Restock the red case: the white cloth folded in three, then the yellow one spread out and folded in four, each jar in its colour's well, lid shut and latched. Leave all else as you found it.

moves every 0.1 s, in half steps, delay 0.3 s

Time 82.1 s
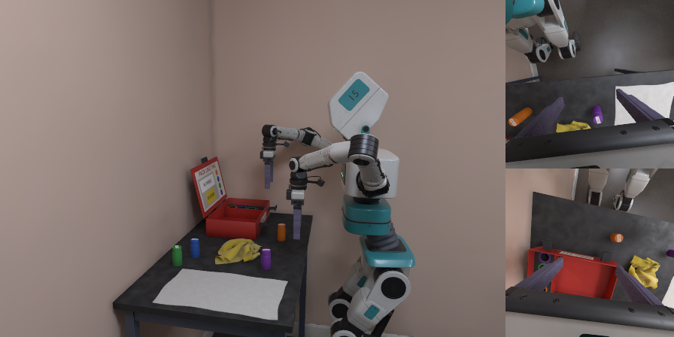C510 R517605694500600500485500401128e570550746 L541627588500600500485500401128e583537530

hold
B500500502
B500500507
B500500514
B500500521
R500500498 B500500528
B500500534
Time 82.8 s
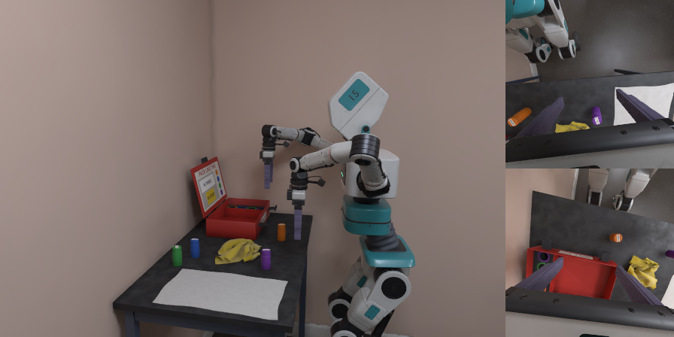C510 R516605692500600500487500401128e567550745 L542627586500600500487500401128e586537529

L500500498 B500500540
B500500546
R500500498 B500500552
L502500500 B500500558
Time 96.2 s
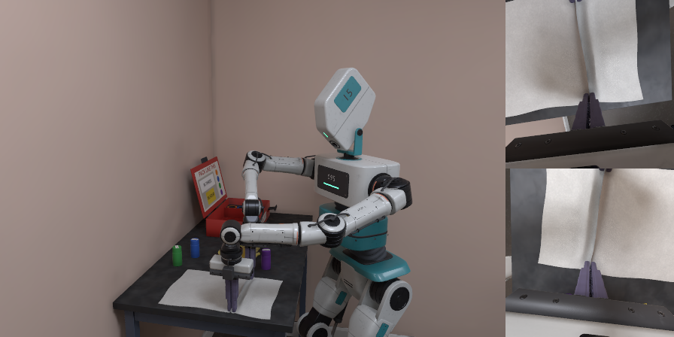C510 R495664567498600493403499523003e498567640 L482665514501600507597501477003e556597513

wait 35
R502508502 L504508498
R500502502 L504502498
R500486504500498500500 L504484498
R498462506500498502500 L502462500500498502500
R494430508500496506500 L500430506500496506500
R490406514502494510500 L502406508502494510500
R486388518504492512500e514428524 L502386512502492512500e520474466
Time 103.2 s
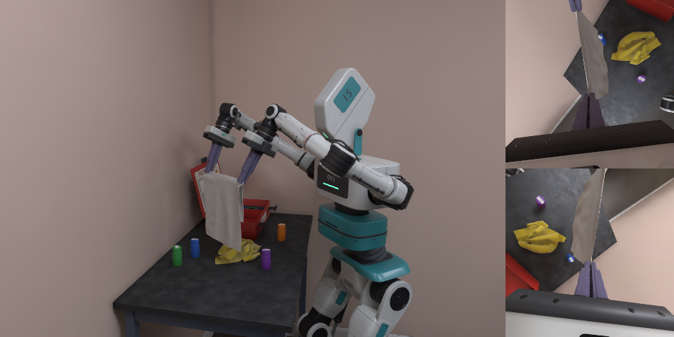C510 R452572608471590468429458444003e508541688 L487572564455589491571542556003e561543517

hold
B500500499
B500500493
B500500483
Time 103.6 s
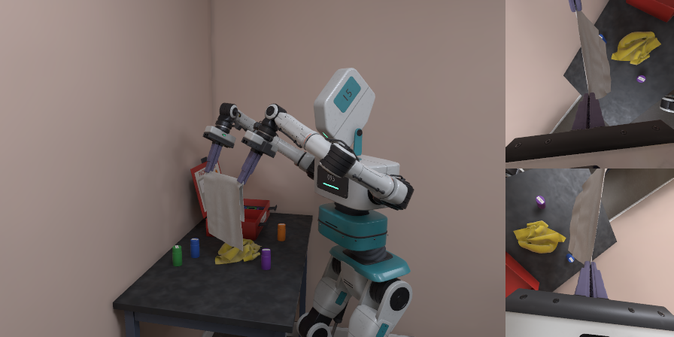C510 R452572608471590468429458444003e508541688 L487572564455589491571542556003e561543517

B500500472
R498500504 B501500463
B501500453
R500500502500502500500 L500500500 B501500445
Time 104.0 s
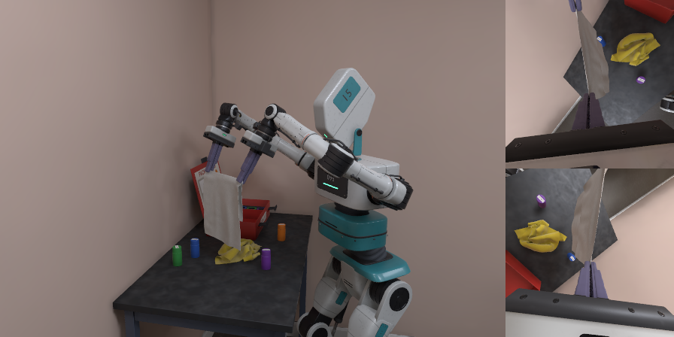C510 R452572613470590469427458446003e512541692 L485572568454589493573542553003e556543520

R500500504 L500500502 B501500438
B502500432
B502500427
B502500423
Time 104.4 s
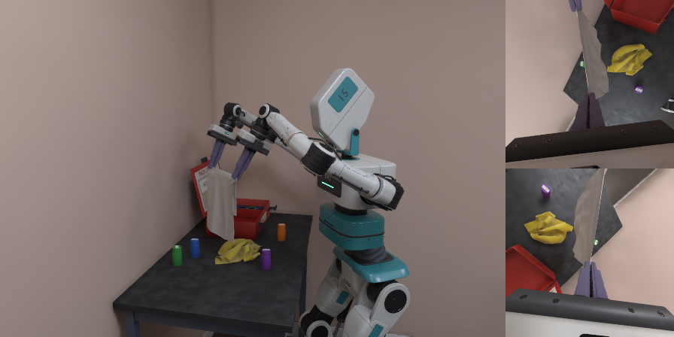C510 R454572636466590474420458458003e525541707 L479572587454589500581542542003e541543529

B501500422
B501500422
B501500423
B502500425
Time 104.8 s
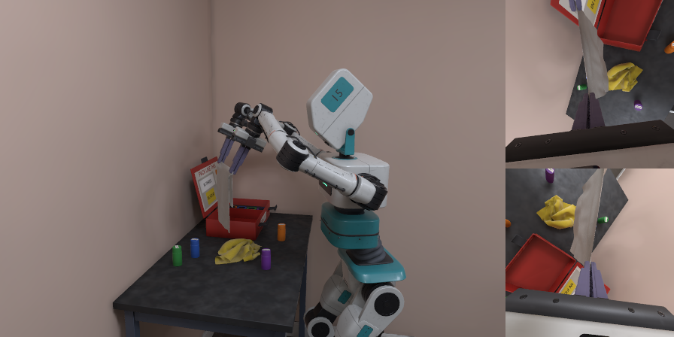C510 R462572671461590482412457477003e549541723 L476572617455589510588542522003e523543547

B502500429
B501500435
B501499442
B501500449
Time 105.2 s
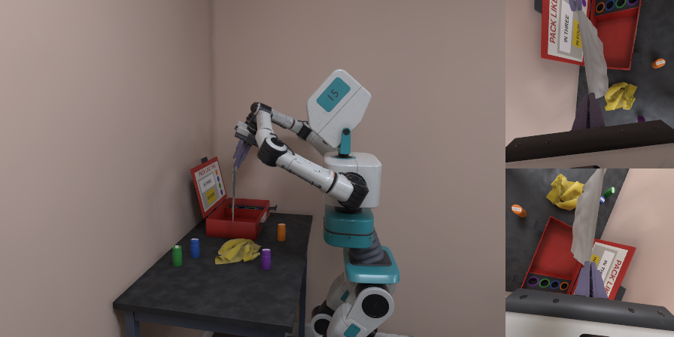C510 R479572703458590492410457499003e575541733 L480572647459589520591542501003e510543568

B501500458
B501500467
R498500498 L498500496 B501500478
B500500488
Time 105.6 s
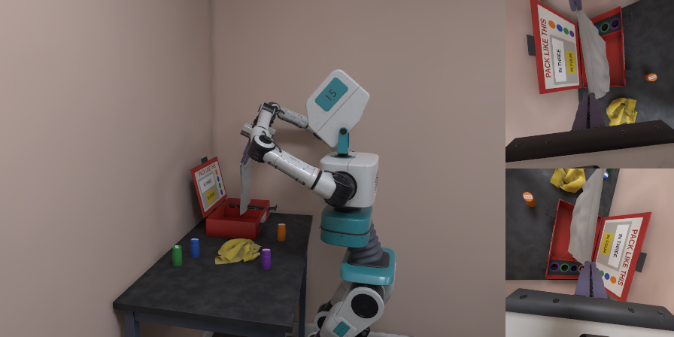C510 R496572723457590499411457514003e594541737 L487572668463589527590542486003e503543584

R498500498
hold
L500500498
hold
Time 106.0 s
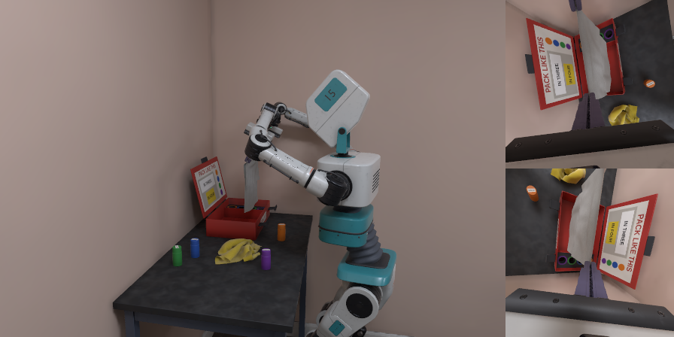C510 R502572729457590502412457519003e599541737 L490572675464589529589542480003e502543588

hold
R500500500 L500500500
hold
hold
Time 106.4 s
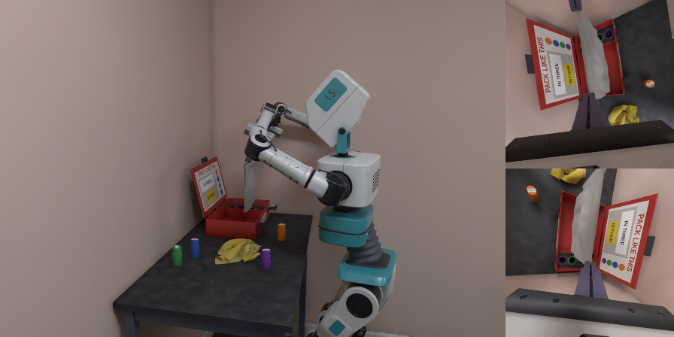C510 R502572729457590502412458519003e599541737 L490572675464589529589542481003e502543588

hold
hold
hold
hold
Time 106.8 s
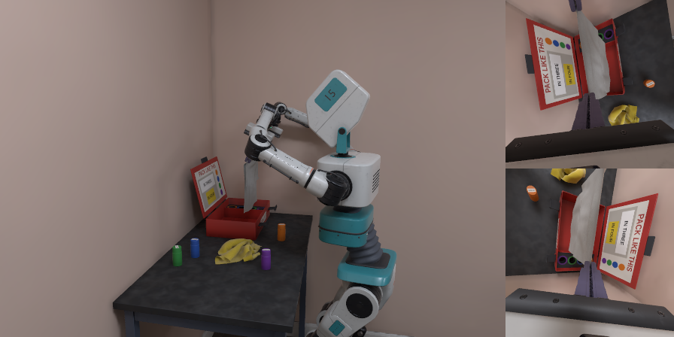C510 R502572729457590502412458519003e599541737 L490572675464589529589542481003e502543588

hold
hold
hold
R496510500 L498510498
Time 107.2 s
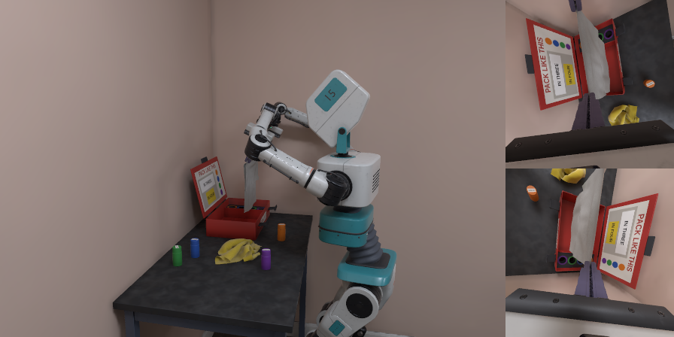C510 R502572729457590502412458519003e599541737 L490572675464589529589542481003e502543588

R494526498 L494526496
R490550498500498500500 L490550496500498500500
R486570500 L486570498
R476580506 L478580502
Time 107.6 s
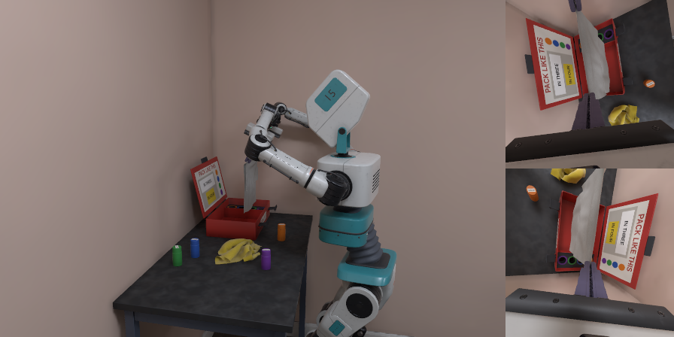C510 R501573729457590502412457519003e599542738 L490573675464589529589542480003e501545587

R464578508 L464578504
R450572510 L450572508
R442566513 L440566511
R436564515 L434564513
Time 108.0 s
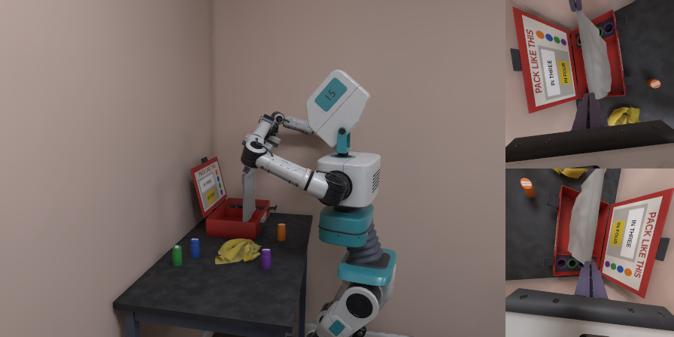C510 R497589729457590502411458518003e597549740 L486589675464589529589542481003e496553585

R436564515e446522483 L434564513
R436564515e444522479 L434564513
R434562515 L434562513
R434562517 L434562513
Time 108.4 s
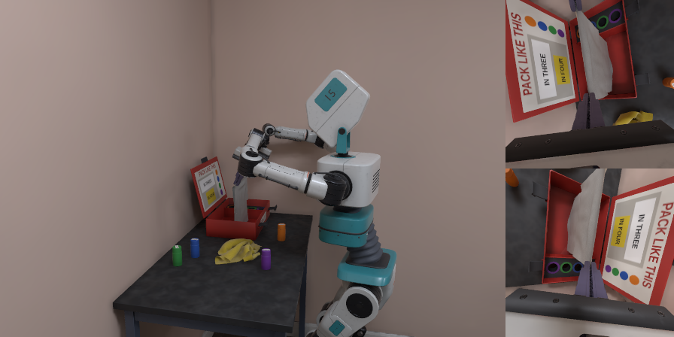C510 R484604732458591501411458518003e585554737 L473604677464589529589542481003e494562585

R434562517 L434562513
R438560515 L436560513
R442556513 L442556513
R456542510 L454540508
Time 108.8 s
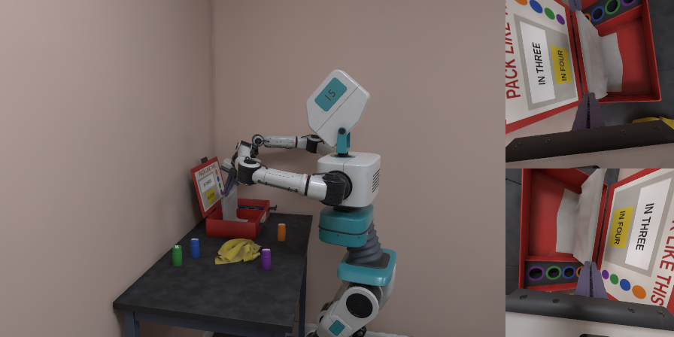C510 R470618735458591501411458518003e572562731 L459618680464589529589542481003e494570588

R472528506 L472526504
R494518502500502500500 L492518500
R512518500500502498500 L510520498500500498500
R528528498500500494500 L528528494500500494500
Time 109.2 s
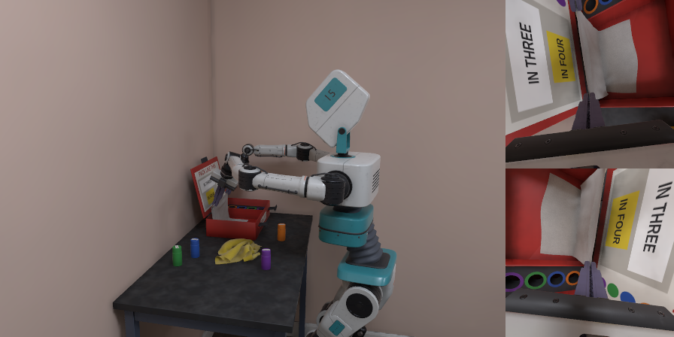C510 R460629737458591501411458518003e562569722 L448629683465589529589541481003e494575592

R540540492500500492500 L542538492498500492500
R550548490498500490500 L548546488498500490500
R552550492498500488500 L552550490498500488500
R554550490498500488500 L552552490498500488500
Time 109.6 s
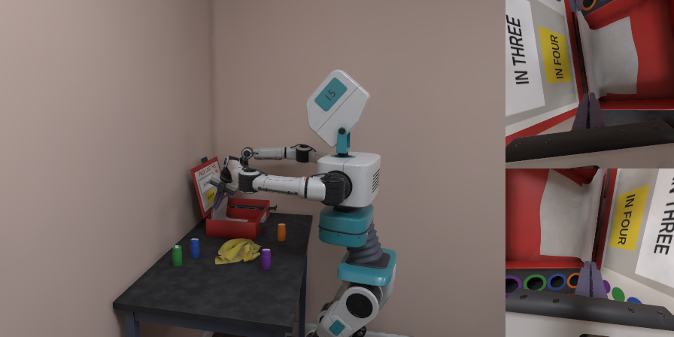C510 R463634736460592501410461519003e565570726 L452634682467590529590539481003e494578590

R554552490498500488500 L552554488496500490500
R554552490496500488500 L554552488496500490500
R554552490496500488500 L552552488498500488500
R552550490498500490500 L550548490498500488500
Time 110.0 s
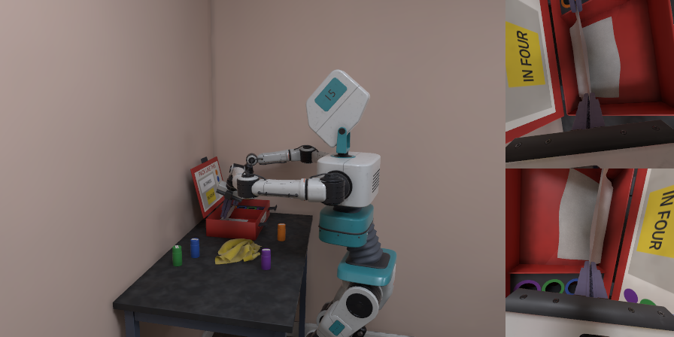C510 R475645734468595500407468519003e571573732 L463645680474593527593532481003e493583587

R546544492498500490500 L546544490498500490500
R534532494498500492500e506504506 L536532492498500492500
R522522496500500494504e504496502 L522520494498500496504
R512510498 L510512496498500498500
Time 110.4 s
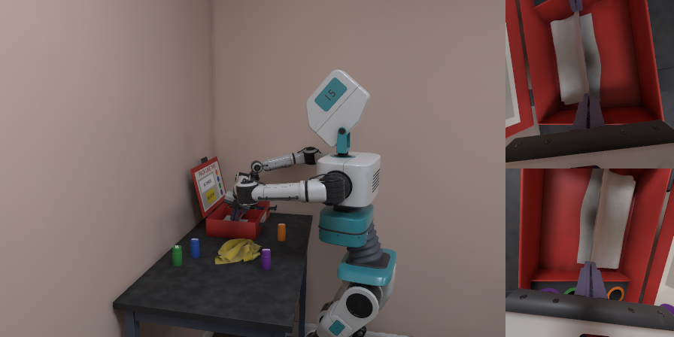C510 R486656732475597498405476520003e576575736 L474656677482595526595524480003e493589585

R506504500500500498511 L506504498498500498511
R506500498 L508500498
R510498496500500500509 L510498500500500500509
R516494496 L514496498
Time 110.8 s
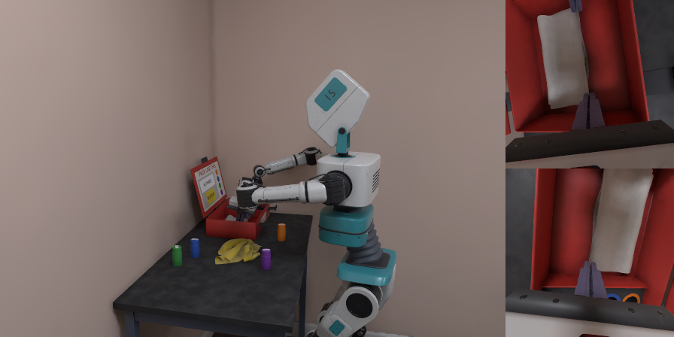C510 R490661731478598498404479520013e577575737 L478661676484596525596521480009e493590585

R518490496500500500503 L518490496500500500503
R516476496 L516476496
R514460498500500500503 L514458498500500500503
R510436498 L512436498
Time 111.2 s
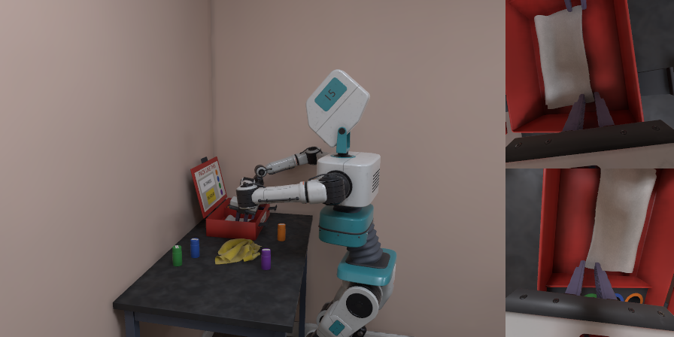C510 R493660730478598498404479520026e580574739 L481660676484596524596521480026e493590584

R508416498498500500507 L508416498500500500507
R502400498 L502402500
R498398500 L498398500
R496420500 L498420500
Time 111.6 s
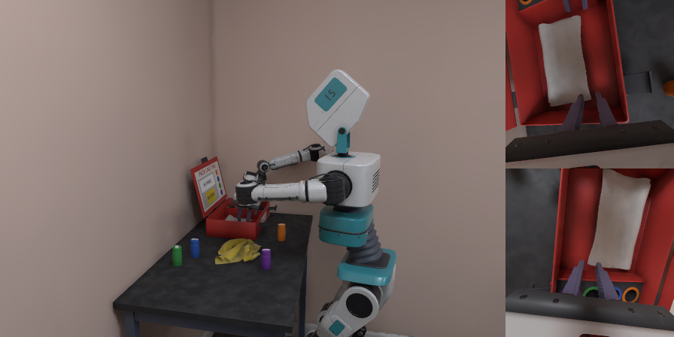C510 R496649730478597498404479520036e584568740 L484649675484596525596521480036e492583583

R498448500 L498448502
R498476502 L498474502
R498492500500500500503 L498492500500500500503
R500500498
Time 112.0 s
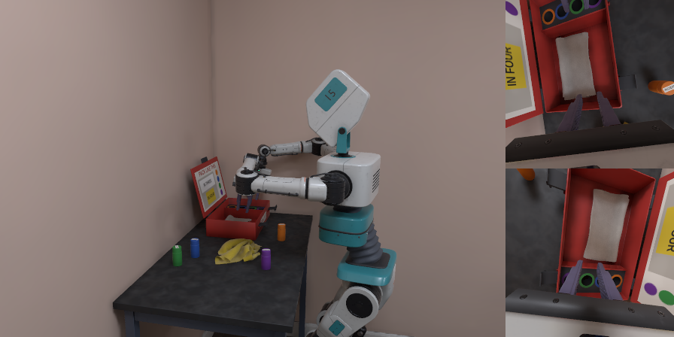C510 R495630730478597497404479520036e585561739 L484630675484596525596521480036e492574584

hold
hold
hold
hold
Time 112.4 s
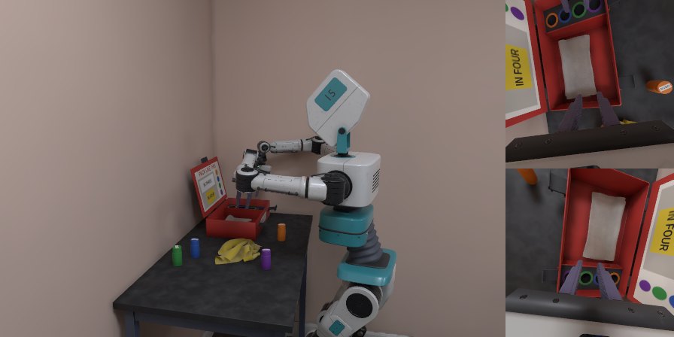C510 R495628730478597497404479520038e585561739 L484627675484596525596521480039e492574584

R500502480498506498500 L496502484498502498500
R502502454496514498500 L490504466496506498500
R501504418492524498500e492486490 L481506440494510496500
R503506390486532498500e482482484 L475506418492512496500
R503506370484538498500e476482480 L473508406490514494500
